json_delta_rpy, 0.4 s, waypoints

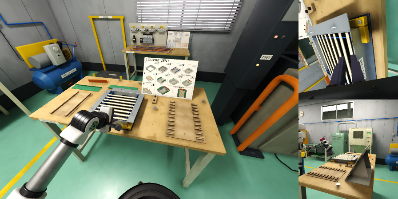R 648 186 101, 69 -14 -71, -69 14 -71, 12. Base. Head 0 39. Camera 255 0 549, 78 0 -63, 0 -100 0

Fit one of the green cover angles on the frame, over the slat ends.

{"arm": {"position": {"x": -8.3, "y": 1.4, "z": 47.7}, "rotation": {"roll": 0.0, "pitch": 0.1, "yaw": -0.1}}, "base": {"forward": 0.1, "left": 0.1, "turn_left": 0.0}}
